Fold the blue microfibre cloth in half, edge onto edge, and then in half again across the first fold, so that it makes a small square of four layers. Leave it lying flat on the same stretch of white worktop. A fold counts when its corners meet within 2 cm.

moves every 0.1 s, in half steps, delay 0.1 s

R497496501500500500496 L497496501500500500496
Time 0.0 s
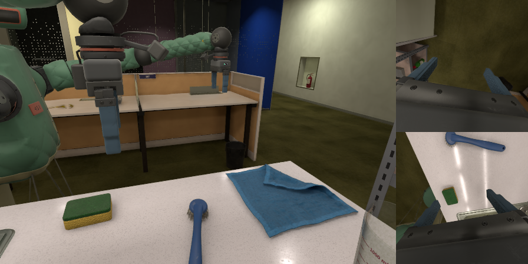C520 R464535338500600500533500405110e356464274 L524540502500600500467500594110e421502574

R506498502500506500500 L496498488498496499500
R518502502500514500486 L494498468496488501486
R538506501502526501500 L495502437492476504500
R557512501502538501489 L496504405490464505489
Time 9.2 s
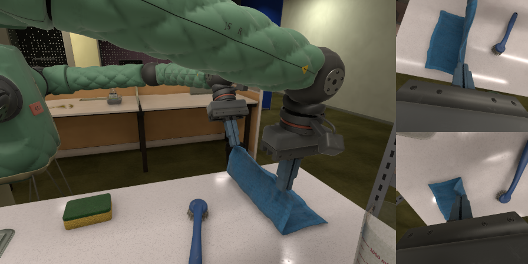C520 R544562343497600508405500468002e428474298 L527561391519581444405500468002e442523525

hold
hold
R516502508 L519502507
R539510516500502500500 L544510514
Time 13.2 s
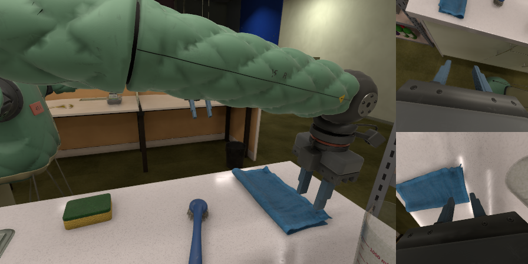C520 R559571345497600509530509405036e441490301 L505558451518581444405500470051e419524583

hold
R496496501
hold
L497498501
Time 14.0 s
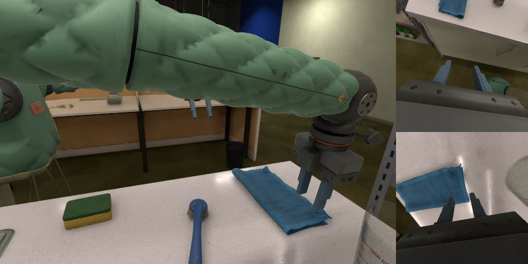C520 R559571345497600509530509405036e440490301 L505558451518581444405500470051e419524583

R497498501
R499514502
R502534505500498500500
R504560506
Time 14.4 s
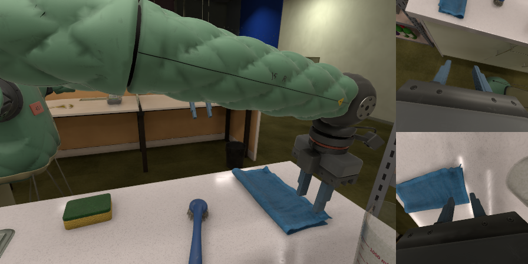C520 R559575345497600509531509405036e442491302 L505558451518581444405500470051e419524583

R506572506500498500500
R502566505
R499544504500498500489
R494520506
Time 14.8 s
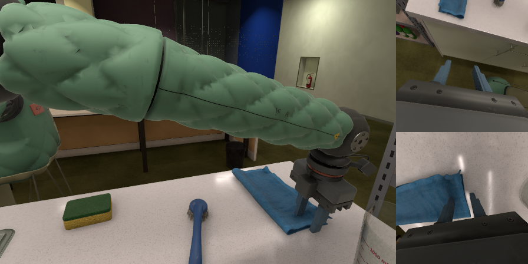C520 R561588346496600509532510406036e445496304 L505558451518581444405500470051e419524583

R490504509501500498477
R491502514506500502500
R493502512509500503493
R493502512509500503493
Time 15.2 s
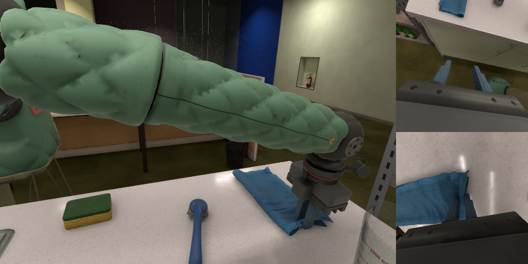C520 R560588349496599513532513406005e445496303 L505558451518581444405500470051e419524583

R493504508508500503500
R494502506506500502500
hold
hold
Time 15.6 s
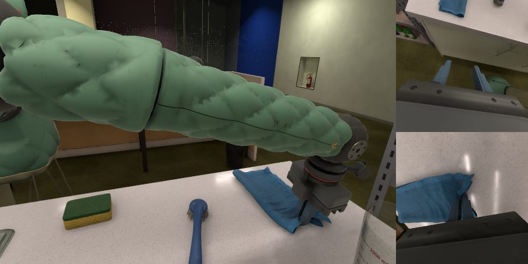C520 R560588349495598517532518407005e445498303 L505558451518581444405500470051e419525583

hold
hold
hold
hold
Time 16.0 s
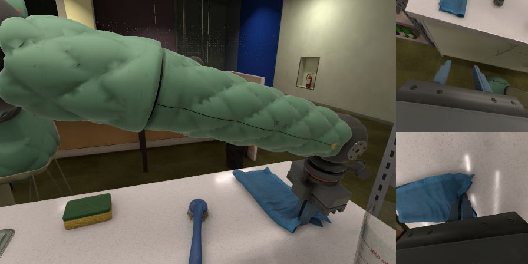C520 R560588350495598517532518407005e445498303 L505558451518581444405500470051e419525583

hold
hold
hold
hold
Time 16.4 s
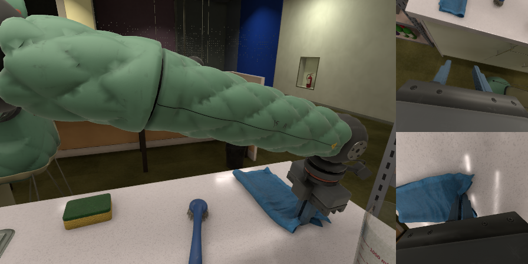C520 R560588350495598517532518407005e445498303 L505558451518581444405500470051e419525583

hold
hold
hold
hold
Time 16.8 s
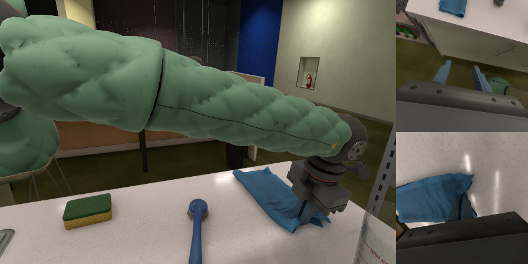C520 R560588350495598517532518407005e445498303 L505558451518581444405500470051e419525583

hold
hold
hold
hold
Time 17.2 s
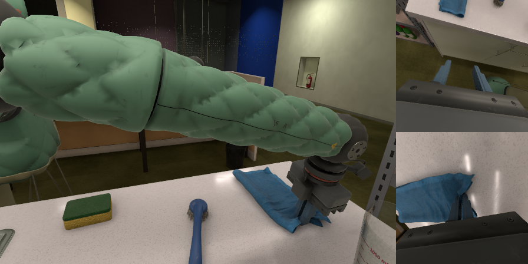C520 R560588350495598517532518407005e445498303 L505558451518581444405500470051e419525583

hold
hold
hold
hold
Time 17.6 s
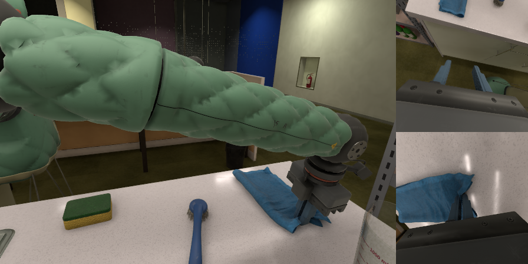C520 R560588350495598517532518407005e445498303 L505558451518581444405500470051e419524583

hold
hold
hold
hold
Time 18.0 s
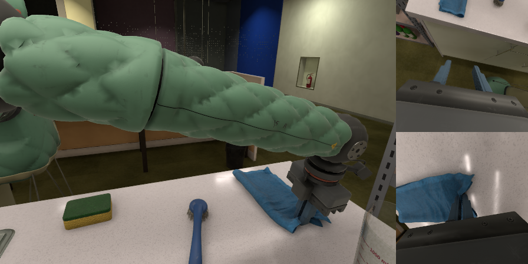C520 R560588350495598517532518407005e445498303 L505558451518581444405500470051e419524583

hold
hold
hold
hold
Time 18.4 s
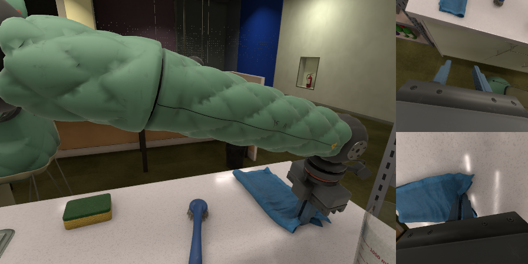C520 R560588350495598517532518407005e445498303 L505558451518581444405500470051e419524583

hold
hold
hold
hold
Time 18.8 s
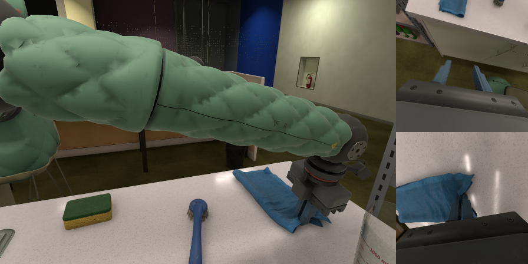C520 R560588350495598517532518407005e445498303 L505558451518581444405500470051e419524583

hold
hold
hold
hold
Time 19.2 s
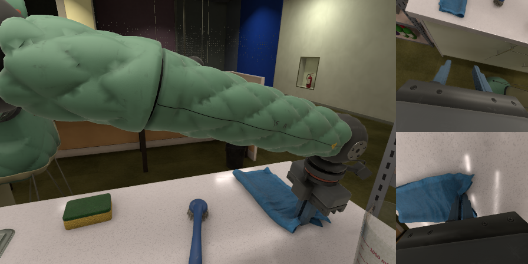C520 R560588350495598517532518407005e445498303 L505558451518581444405500470051e419524583

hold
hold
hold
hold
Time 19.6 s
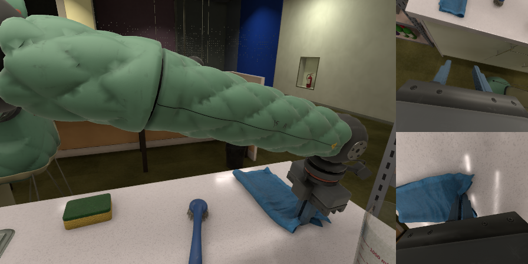C520 R560588350495598517532518407005e445498303 L505558451518581444405500470051e419524583

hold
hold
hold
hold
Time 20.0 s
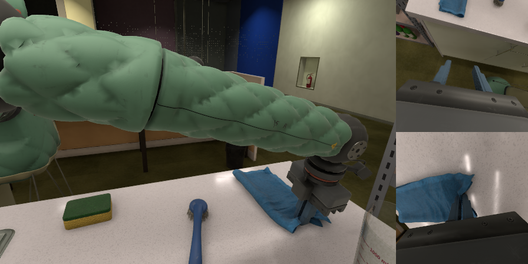C520 R560588350495598517532518407005e445498303 L505558451518581444405500470051e419524583

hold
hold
R495500502
R494488506496500499500
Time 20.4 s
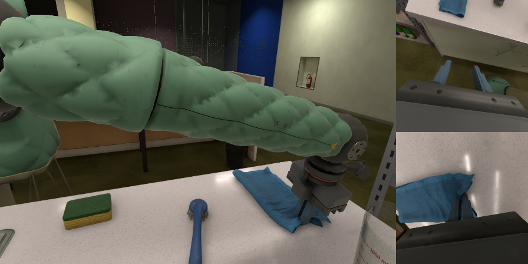C520 R559588350495598517532518407005e445498303 L505558451518581444405500470051e419524583

R491472512492500497500
R489452519489502496500
R488440521489502496500
R491456514492500497500
